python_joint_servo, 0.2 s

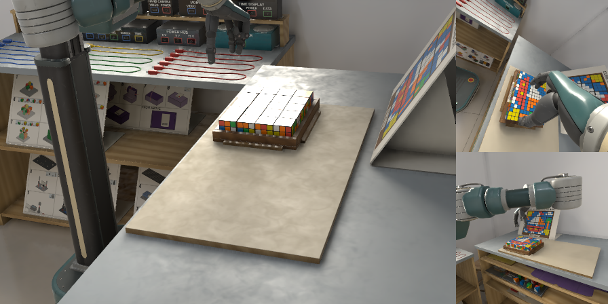R joints 97 63 -89 123 107 -63 -20, 414 -102 203, -2 -7 -100, 21 98 -7, 80, tips 15 -1 125, 24 95 125, 6 94 125, -10 40 66, -22 39 60. Torso joints 641. Base. Camera 942 -1360 657, -35 82 -46, 93 36 -6
arm.servo_j([1.686, 1.093, -1.555, 2.142, 1.867, -1.097, -0.343])
arm.gripper.move(0.080)
arm.move_thumb(0.015, -0.001, 0.125)
arm.move_index(0.024, 0.095, 0.125)
arm.move_middle(0.006, 0.094, 0.125)
arm.move_ring(-0.010, 0.040, 0.066)
arm.move_little(-0.022, 0.039, 0.060)
torso.move(0.641)
base.move(0.000, 0.000, 0.000)

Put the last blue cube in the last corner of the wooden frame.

arm.servo_j([1.752, 1.205, -1.570, 2.235, 1.753, -1.061, -0.046])
arm.move_index(0.024, 0.094, 0.125)
arm.move_middle(0.006, 0.095, 0.125)
arm.move_little(-0.021, 0.039, 0.059)
torso.move(0.639)
